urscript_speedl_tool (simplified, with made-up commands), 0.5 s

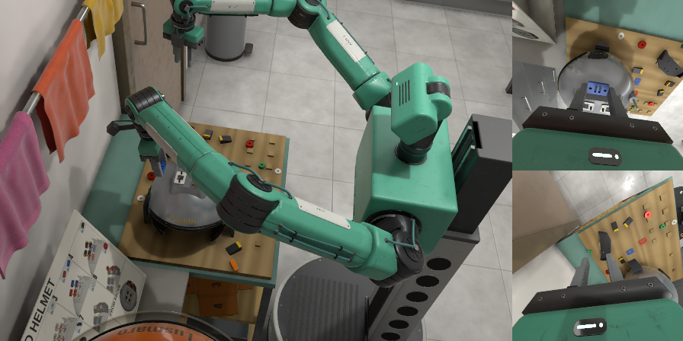R -118 1042 1321, 1 100 -1, 91 -1 -42, 33. L -145 1084 933, 14 99 -1, 11 0 99, 39. Base. Camera 1350, 7 75 65, 100 -10 0

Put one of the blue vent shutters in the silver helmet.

right: speedl(in_tool([0.001, 0.000, 0.000, 0.00, 0.00, 0.00]), a=5)
right: rq_move(178)
left: speedl(in_tool([-0.100, 0.060, -0.035, 0.00, 0.00, 0.00]), a=5)
left: rq_move(171)
set_base([0.000, 0.000, 0.000])
